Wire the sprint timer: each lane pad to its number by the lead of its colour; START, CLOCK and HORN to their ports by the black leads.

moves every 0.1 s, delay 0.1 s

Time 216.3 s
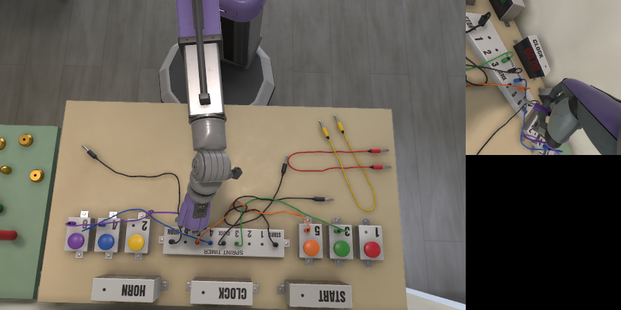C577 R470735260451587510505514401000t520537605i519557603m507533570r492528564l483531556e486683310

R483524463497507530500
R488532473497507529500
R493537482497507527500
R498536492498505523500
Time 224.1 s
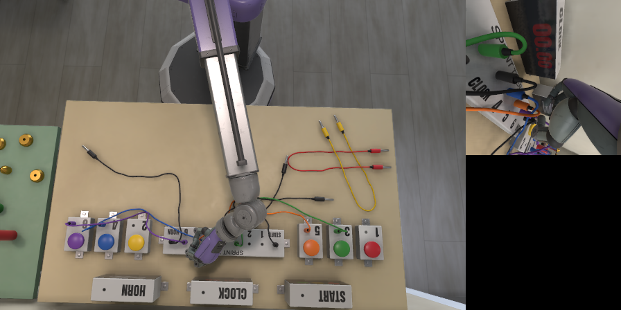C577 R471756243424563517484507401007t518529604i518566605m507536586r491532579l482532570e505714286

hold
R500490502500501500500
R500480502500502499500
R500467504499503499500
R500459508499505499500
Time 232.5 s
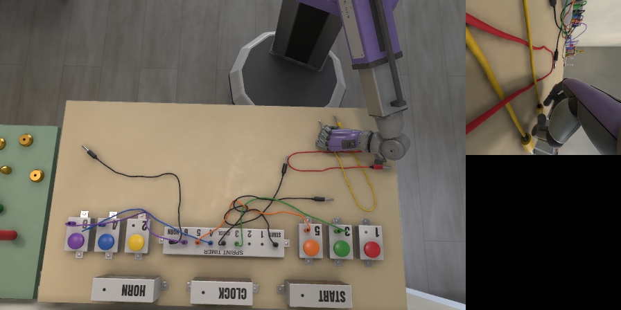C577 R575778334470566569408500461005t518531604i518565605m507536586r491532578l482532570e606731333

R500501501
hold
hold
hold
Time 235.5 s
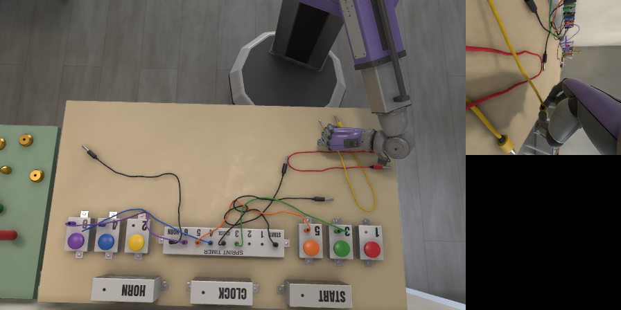C577 R574768331471569567408499461000t518537605i519559603m507533570r492528564l483531556e605721333

R491446480483505499500
R489440474481505498500t504527475
R488438470480506498500
R487436467480506498500
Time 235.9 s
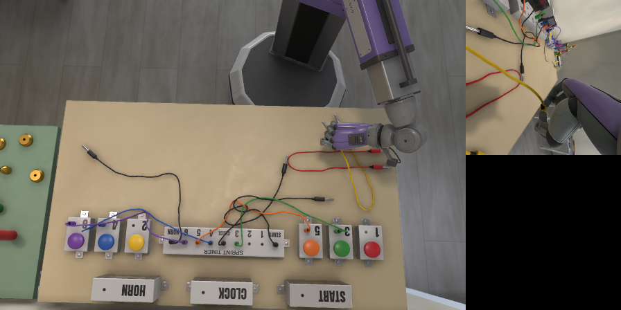C577 R571748323476582552406493468000t518537605i519559603m507533570r492528564l483531556e601701332

R486437465480507498500
R485438464479507498500
R483441463479507498500
R480446461478507498500
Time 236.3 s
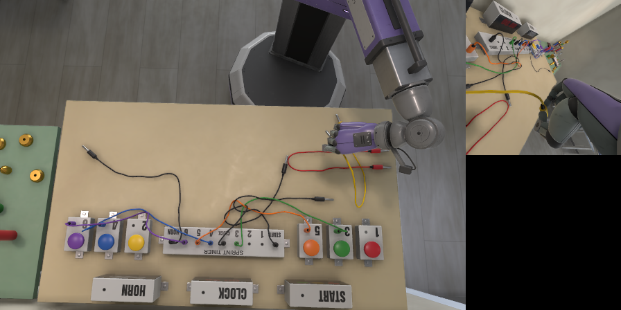C577 R567724308484594530403490479000t518537605i519559603m507533570r492528564l483531556e595678327

R472462455475509497500
R464482451473509497500
R459507452475509497500t505527474i506475479
R457525455477508497500
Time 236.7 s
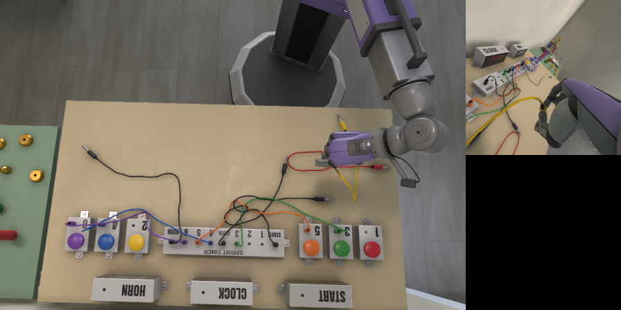C577 R557709290490599500401490494000t518537605i519559603m507533570r492528564l483531556e585664320

R456537457478508496500
R456540459479507496500
R456541460479507496500
R456541460479507496500
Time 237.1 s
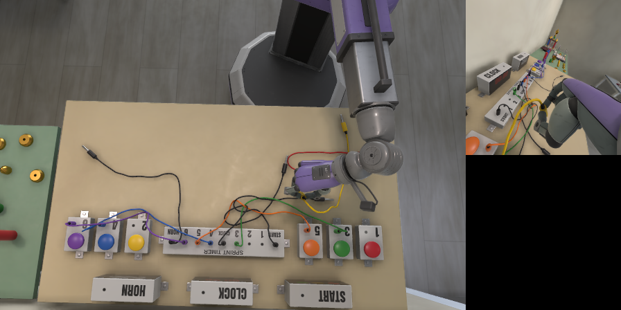C577 R541721271494596472400495507000t519537605i519559603m507533570r492528564l483531556e570675312

R458542461480507496500
R460542462480506496500
R464543467481506496500
R469541473483506496500
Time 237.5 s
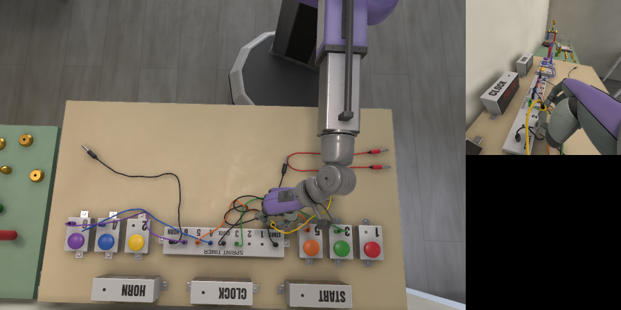C577 R525737254495585448401505517000t519537605i519559603m507533570r492528564l483531556e556692304

R477539481486505496500
R484534486489503497500
R489528491493502499500
R492520495
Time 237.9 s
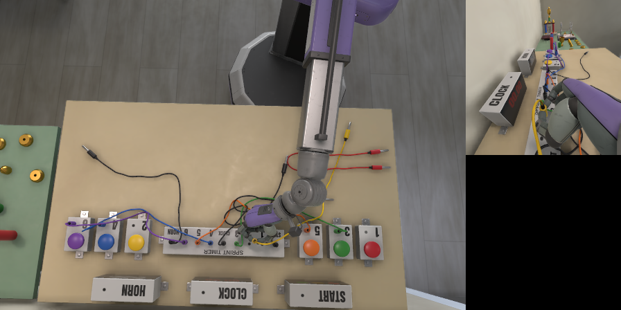C577 R515752244496574433403514521000t519537605i519559603m507533570r492528564l483531556e548708299

R496510498
hold
hold
hold
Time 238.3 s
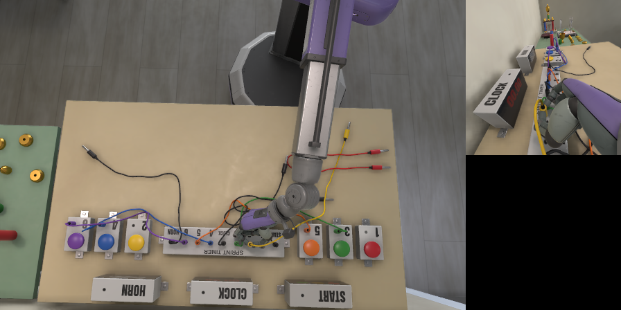C577 R513758242495572431403514522000t519537605i519559603m507533570r492528564l483531556e546713298

hold
hold
Rt503527473i506475480
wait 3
R499502501501500501500
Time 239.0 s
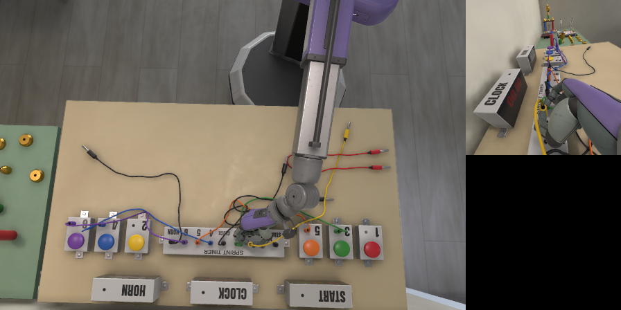C577 R513758242495572431403514522000t518537605i519559603m507533570r492528564l483531556e546713298

R499505501503500502500
R500505501
R500503501
R500503501
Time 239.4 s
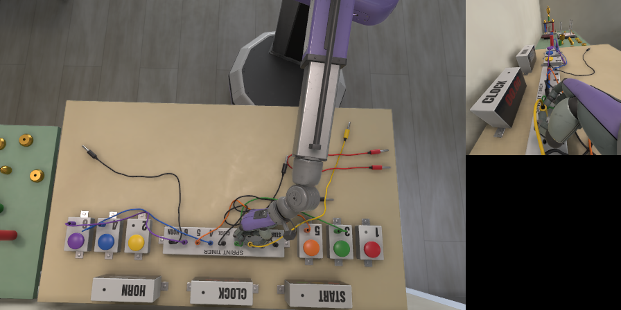C577 R513759242494574433403511522000t518537605i519559603m507533570r492528564l483531556e547715297

R499504501
R499504501
R499503502
R500502502
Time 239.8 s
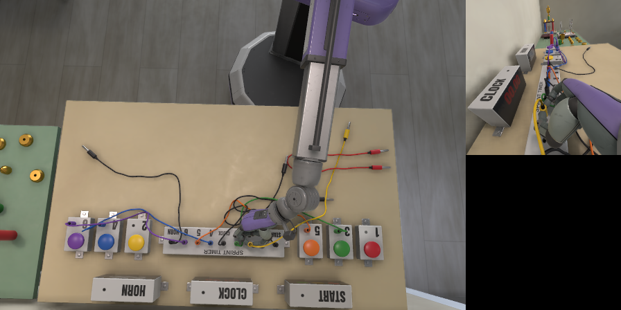C577 R513761242494574433403512522000t518537605i519559603m507533570r492528564l483531556e547716297

hold
hold
R499499501
hold
hold
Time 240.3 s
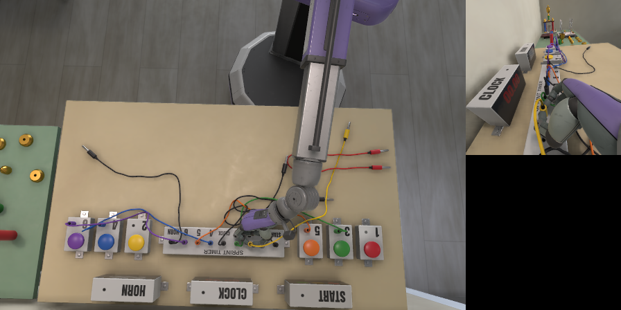C577 R513762243494574433403512522000t518537605i519559603m507533570r492528564l483531556e547717297

R499500501
R499501501504499499500
R499501501510499498500t503527472i506475481
R499501501511499497500
R500500501507499498500
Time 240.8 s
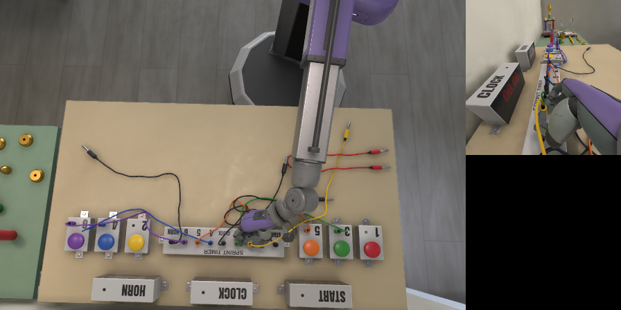C577 R513763243495578437403511522000t519537604i519559603m507533570r492528564l483531556e546716295

hold
hold
R499502501
R499505501
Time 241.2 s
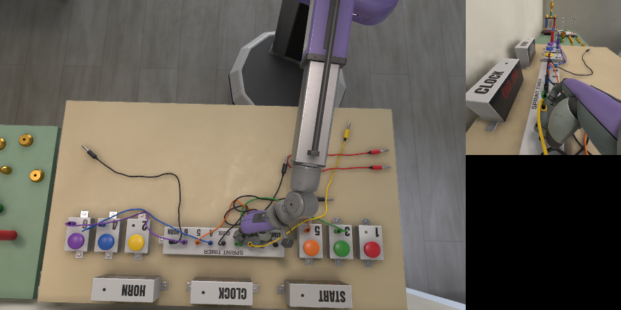C577 R513763243497582442403512522000t518537604i519559604m507533570r492528564l483531556e546714293

R499508501
R499509500
R499510500t504528477i507474476
R499512500
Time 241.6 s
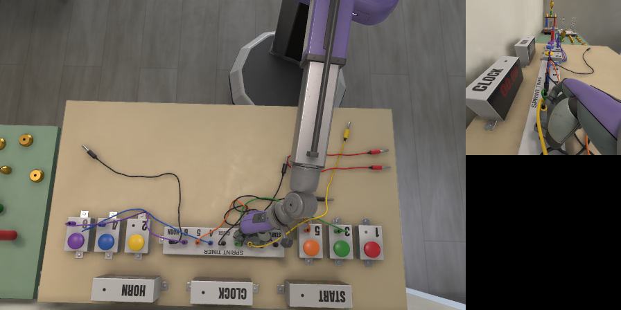C577 R513765243497582442403511522000t518537604i519559603m507533570r492528564l483531556e546716293

R499511500
hold
hold
hold
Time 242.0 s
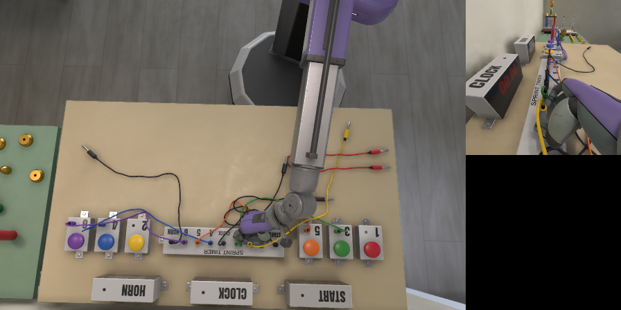C577 R513768243497582442403512522000t518537604i519559603m507533570r492528564l483531556e545718292

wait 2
R499505500
R499506500
R499509500
R499510499
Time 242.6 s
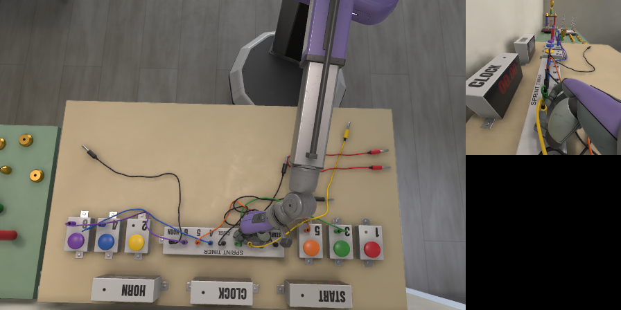C577 R513768243497582442403511522000t519537604i519559602m507533570r492528564l483531556e545719292

R499512499
R499513499
R499513499i506475479
hold
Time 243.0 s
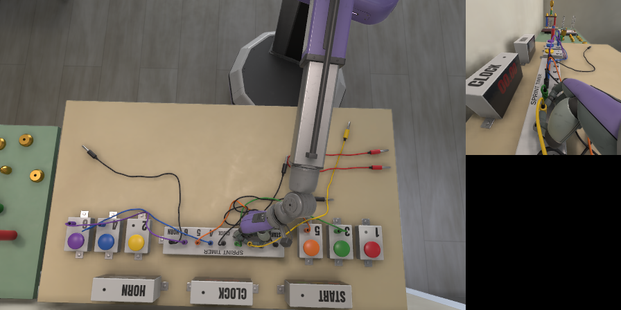C577 R513768243497581442403511521000t520537604i519559601m507533570r492528564l483531556e545720292

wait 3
R499506500t502526480i505477483m500500502r500501500l500500502
R500501501t499514490i502487493m500500506r500500503l500501504
R500499501t498499498i499502501m500502509r499502509l500500507
Rt497493500i498508503m500502509l500500508
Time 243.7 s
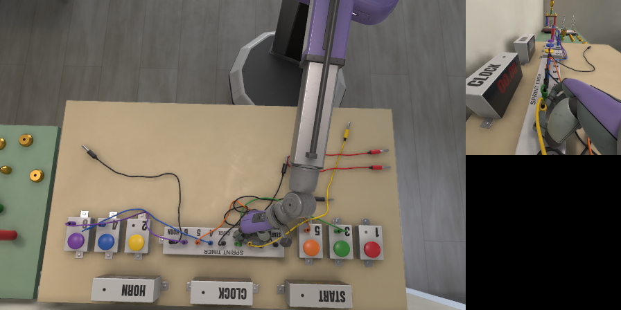C577 R513768243497582443403511521000t520537604i520559602m507532572r492529566l483531558e545719293

Rt497491501i498508503m499503509r500501505
R500499501t498492502i498508503m500501504r500501503
R500497505t500498500m500501503r500501503l500501502
R500495509m500501503r500501503l500501502
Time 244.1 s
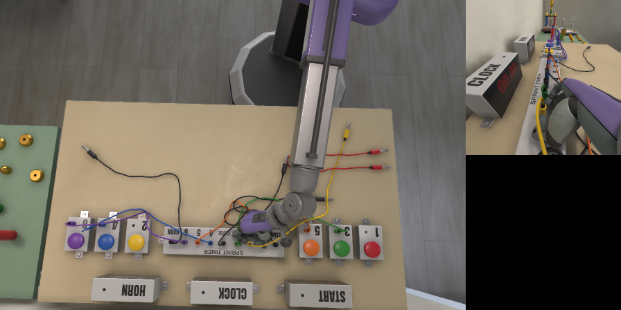C577 R513768243497582443403511522008t517528605i518566605m506535583r492530574l482531565e546719293

R500491516r500501503l500501502
R500487520m500501502l500501504
R500483522i500498500m500500502
R501482519i500497499
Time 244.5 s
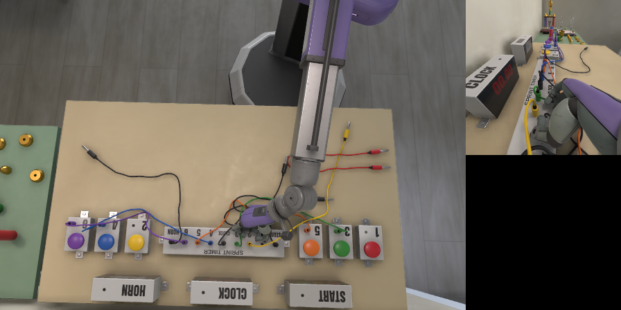C577 R514766248497582442403511522009t517528604i517569606m506536586r492532578l482532568e546716298

R501487512
Rl500500501
Ri500499500
hold
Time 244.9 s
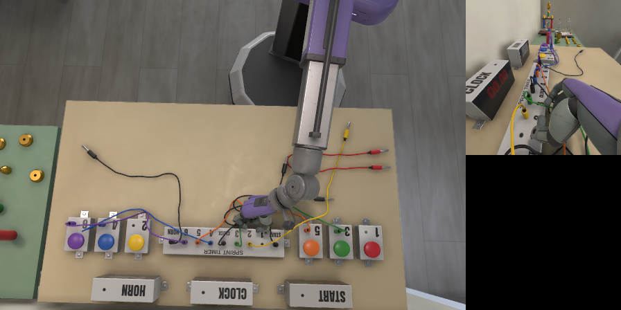C577 R514761253497582442403512522008t517529604i518567605m507536587r491532578l482533570e546712303

hold
hold
R500490501504501497500
R502481502509502494500
R510471505514504490500
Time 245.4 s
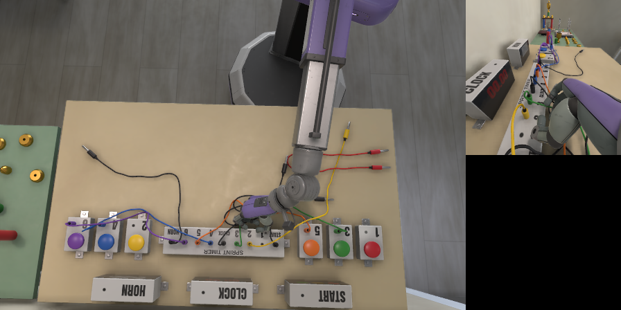C577 R514760253498583444403512522007t517529604i518566605m507536587r491532579l482532570e546711302

R520467509517504486500
R534465516520504482500
R546468522520505479500
R555474527519506479500
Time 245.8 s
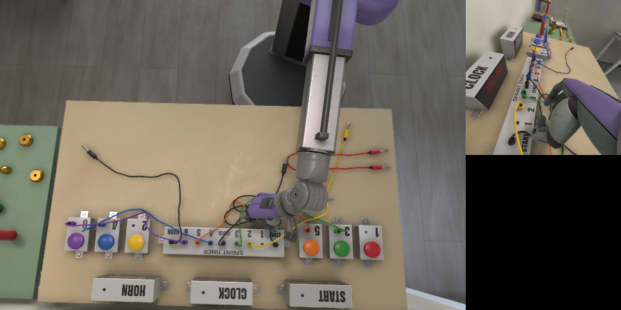C577 R522748257510592463408523531007t517529604i518566605m507536587r492532579l482532570e547694295

R559480530517506479500
R561487531515506480500
R563492532514507481500
R563496532513508483500
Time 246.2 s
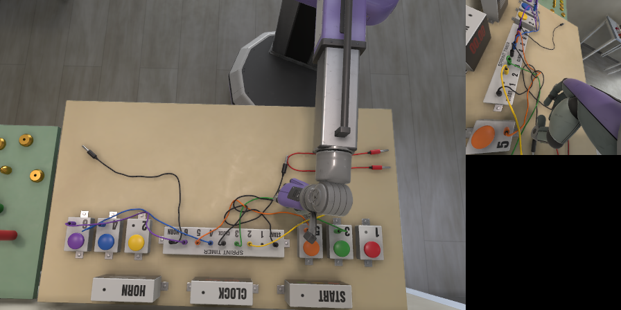C577 R545740269533593482419538546007t517529604i518566605m507536587r492532579l482532570e554682293

R563499533513509483500
R564500533513510484500
R562501532513511485500
R563502533513512485500
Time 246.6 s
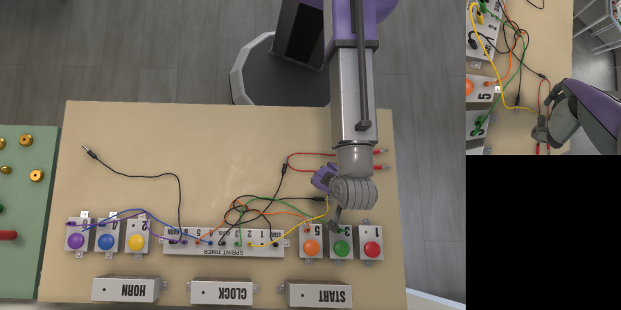C577 R571739282551585492435545562007t517529604i518566605m507536587r492532579l482532570e565682297

R563505534514513485500
R562512533516515486500
R559520531519517487500
R551530527521519488500
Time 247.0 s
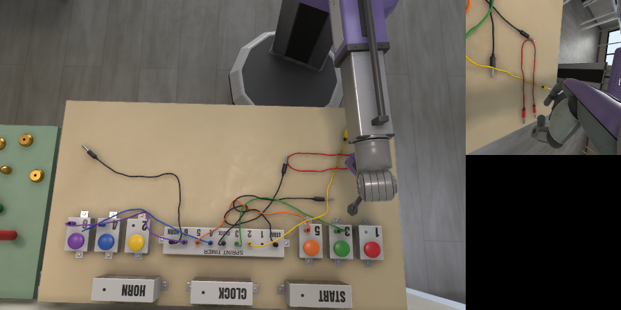C577 R597741295565576497456542580007t517529604i518566605m507536587r492532579l482532570e576688301

R542539523522520490500
R528546516522519493500
R516548509521517495500
R506546504518514497500
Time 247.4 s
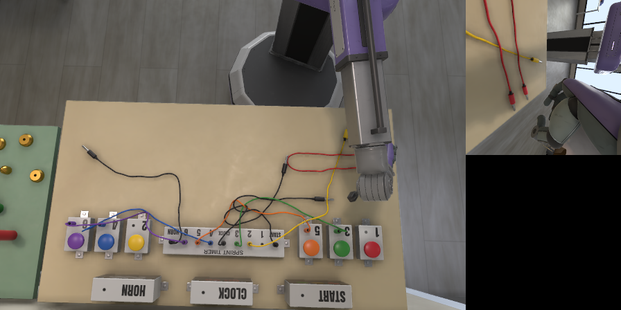C577 R614755303574567499483520596007t517529604i518566605m507536587r492532579l482532570e581707303

R501539502514511499500
R499529501508506499500
R499521501
R499512501
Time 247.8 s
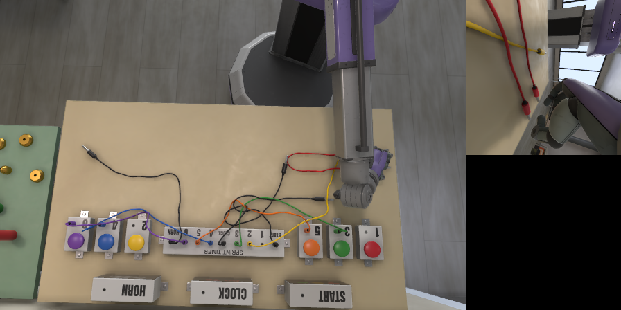C577 R616771304576565501498500600007t517529604i518566605m507536587r492532579l482532570e579726300

hold
hold
hold
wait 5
R499502500500500501500
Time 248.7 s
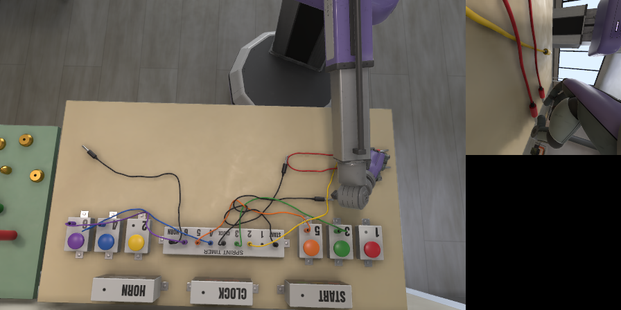C577 R616774304576565501499500600007t517529604i518566605m507536587r492532579l482532570e578729300

R499505500
R500508500
R500508501
R499508501
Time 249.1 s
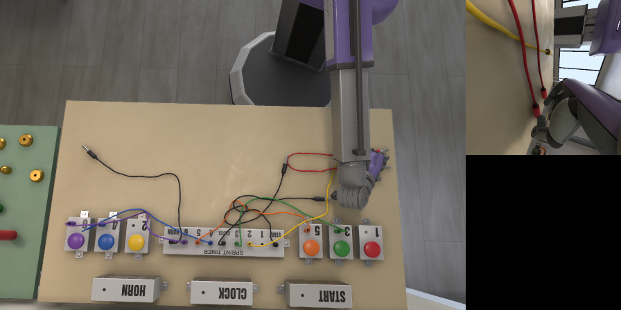C577 R616776304575566501499500600007t517529604i518566605m507536587r492532579l482532570e579731299

R499506501
hold
hold
hold
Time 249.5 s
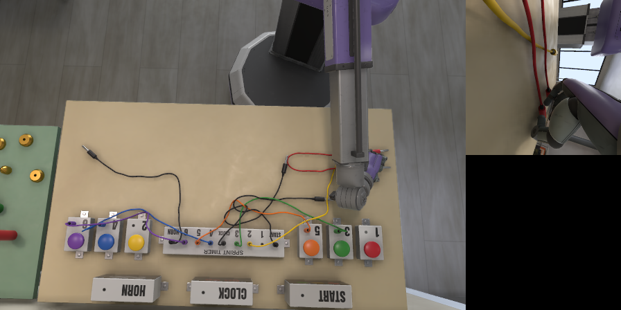C577 R616779304575566501499500600007t517529604i518566605m507536587r492532579l482532570e579733299

R499501501t500503500i501496499
R499502501t500505500i501495499
Ri501495499
R500500500t500503500i500495499
Rt500502500i500495499
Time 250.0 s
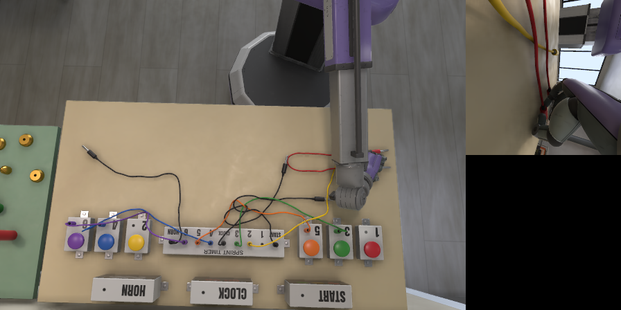C577 R616780304575566501499500600001t517533604i519562604m507536587r492532579l482532570e579734299

Rt500499500i500499500
Rt501509495i502490494m500500498r500499497l501500499
Rt503520487i505481485m500498496r500499496l501499496
Rt504527480i506476478m500498496r500499496
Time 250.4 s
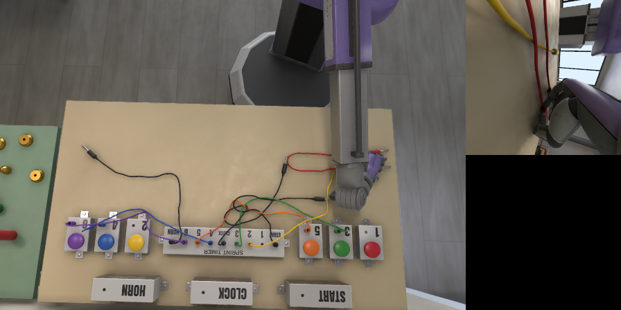C577 R616780304575566501499500600000t517534604i519559604m507536587r492532578l482532570e579734299

Rt504523484i505481484m500498496r500499496l502499496
R499498501t503522486i504482487m500498496r500499496l502500496
R499497501t502517490i503485491m500498496r500499496l501500496
R499493501t502518488i504483489m500499496r500499496l501499496
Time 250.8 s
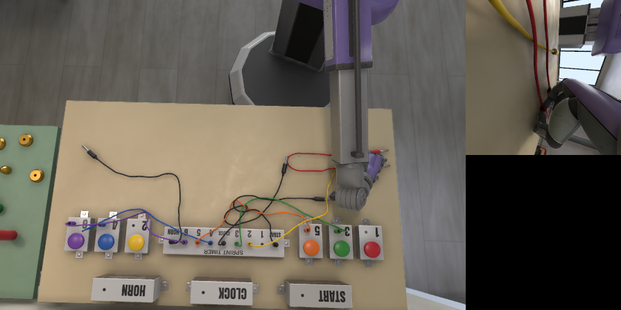C577 R616780304575566501499500600000t518535604i519558603m507533582r492530574l483531564e579734299

R499488500t501514490i503487492m500499496r500499496l500499496
R499483498m500499496r500499496l500500496
R498480495i503487492m500499496r500499496l500500497
R498482495m500499496r500500496
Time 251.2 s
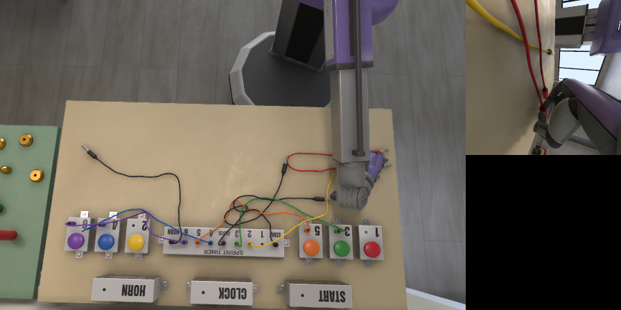C577 R616776304575566501499500600000t518535605i519558603m507532577r492529569l483530559e578731299

Rm500500497r500500496l500500499
hold
Rm500501498r500500497
hold
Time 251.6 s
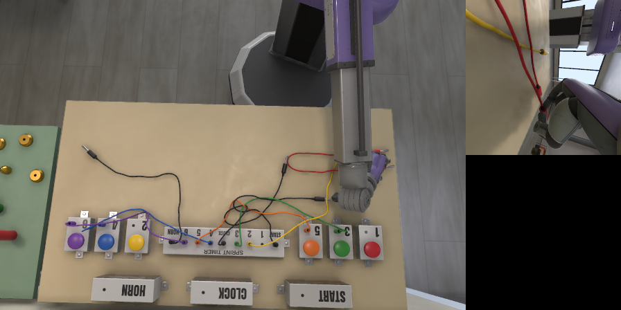C577 R615772302575566501499500600000t518535605i519558603m507532572r492529565l483531557e578727298

R500497501
R500489500497498503500m500500498
R499480499494495507500
R499470495489491511500
R498464490486488514500
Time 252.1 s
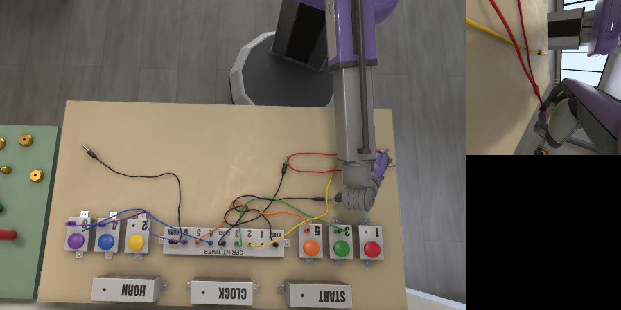C577 R615768302572569501496504600000t518535605i519558603m507532570r492529564l483531557e580722298

R496462483483486517500t501516488i503486491
R494464476482485519500t502518486i504483489
R492470470481484520500t502521483i504481486
R491478466481484520500t503524481i505479484
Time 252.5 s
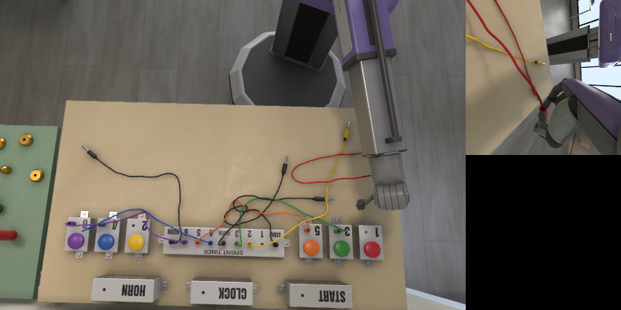C577 R613755295556583496475522594000t518536605i519558604m507532570r492529564l483531557e591701297

R489486462481484520500t503526478i506477481
R489492460481484520500t503528475i506475478
R488496458481484520500
R488499458480484520500t504527475
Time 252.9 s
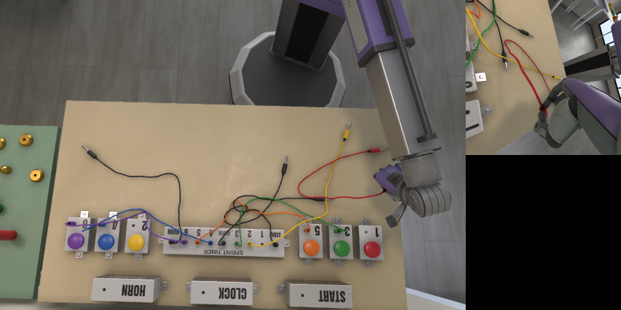C577 R609749280535592483448534578000t518536605i519558604m507532569r492529564l483531557e602690293

R488501460480484520500
R489503464480484520500
R490506468480484521500
R492509473480484520500
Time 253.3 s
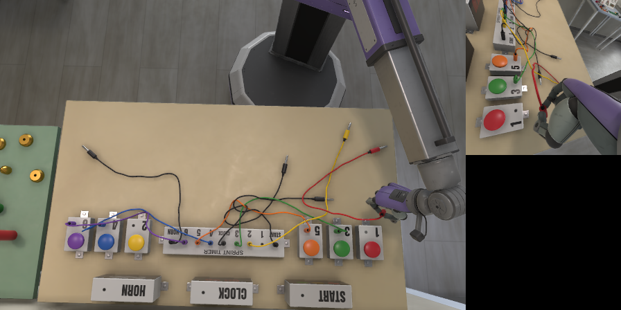C577 R604749263516592465424534555000t519536605i519558604m507532569r492529564l483531557e611691292

R493512479480484520500
R495515486481484519500
R497516494483487517500
R499515499486489513500
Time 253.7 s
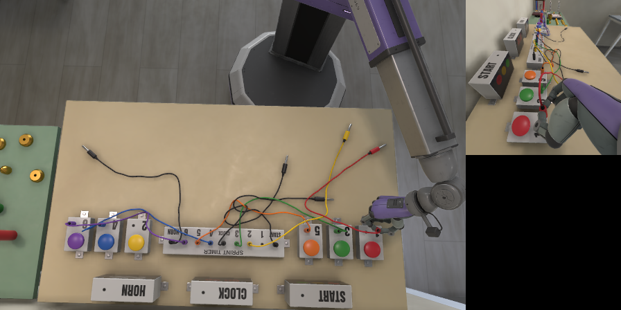C577 R601753253502583444407522528000t519536605i519558604m507532569r492529564l483531557e618702299

R500513502491493509500
R499512502495495505500
R499507501497498502500t503526476i506476480
Rt502523479i505479484m500500499r500500497l501500499
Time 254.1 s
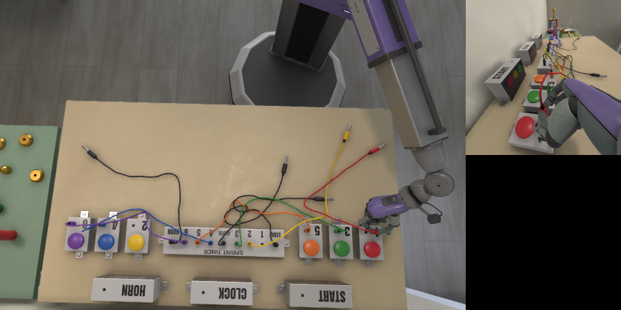C577 R601758252499574433402512515000t519536605i519558604m507532569r492529564l483531557e619713307

Rt501519483i504482488m500499498l501500498
Rt500515487i503486492
Rt500514488i503487493m500501500
Rm500501501r499500500l500500501
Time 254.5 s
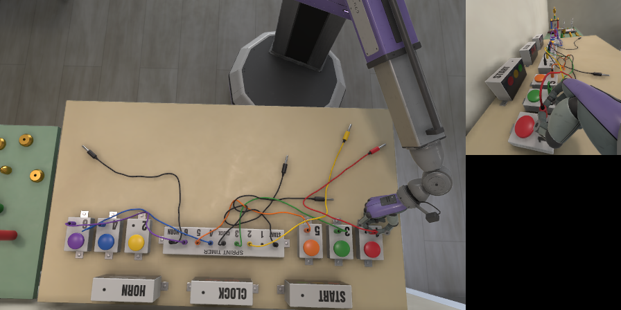C577 R600759252499573432402511514000t519536605i519559604m507531568r492528562l483531554e619714307

hold
hold
Rm500500501l501500502
hold
